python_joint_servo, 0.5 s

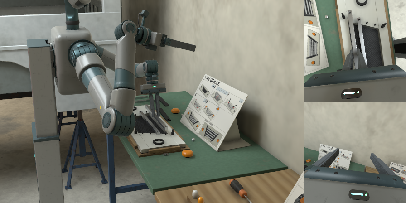R joints 11 65 57 142 -95 91 25, 435 -465 513, 95 15 -29, 17 -98 5, 128. L joints 56 21 -71 119 -116 89 -2, 455 -50 69, 0 -34 -94, -100 1 0, 15. Torso joints 819. Base. Camera -173 -1973 816, 29 90 -32, 95 -30 -1
right.servo_j([0.193, 1.133, 0.997, 2.481, -1.665, 1.581, 0.428])
right.gripper.move(0.128)
left.servo_j([0.974, 0.362, -1.246, 2.080, -2.025, 1.553, -0.032])
left.gripper.move(0.015)
torso.move(0.819)
base.move(0.000, 0.000, 0.000)

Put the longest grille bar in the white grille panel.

right.servo_j([0.193, 1.131, 0.998, 2.480, -1.664, 1.582, 0.426])
left.servo_j([0.949, 0.367, -1.262, 2.068, -2.056, 1.529, -0.048])
left.gripper.move(0.007)
base.move(0.000, 0.000, -0.001)
